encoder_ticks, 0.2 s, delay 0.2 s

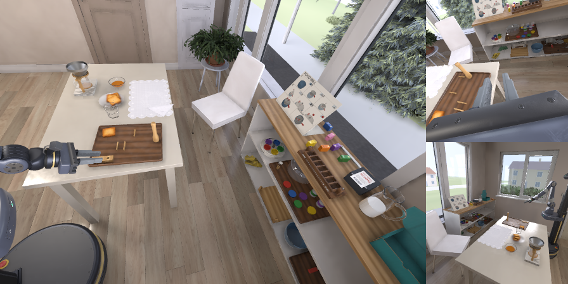R joints 0 16 119 -3 -15 3, 544 -1 313, 87 1 -49, 0 -100 -1, 24. Torso joints 518. Base. Camera 634 -575 942, 42 52 -74, 84 -53 11
2051,2228,3400,2017,1876,2080,24,518,0,0,2048

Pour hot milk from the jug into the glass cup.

2052,2228,3399,2018,1876,2079,24,518,20,-7,2042
